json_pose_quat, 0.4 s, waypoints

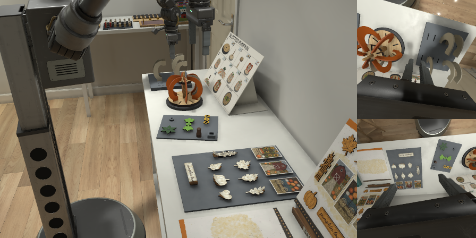R 454 -357 442, 0 0 -100, 0 100 0, 110. L 545 285 193, 0 0 -100, 16 99 0, 17. Base. Camera 80 -1386 783, 25 84 -48, 96 -29 -2
{"right": {"position": [0.454, -0.357, 0.442], "rotation": [0.001, 0.000, -1.000, 0.000], "gripper": 0.110}, "left": {"position": [0.545, 0.285, 0.193], "rotation": [0.002, 0.079, 0.997, -0.002], "gripper": 0.017}, "base": [0.000, 0.000, 0.000]}

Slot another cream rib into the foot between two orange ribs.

{"right": {"position": [0.453, -0.358, 0.442]}, "left": {"position": [0.504, 0.386, 0.177], "rotation": [-0.001, 0.085, 0.996, 0.000], "gripper": 0.020}}
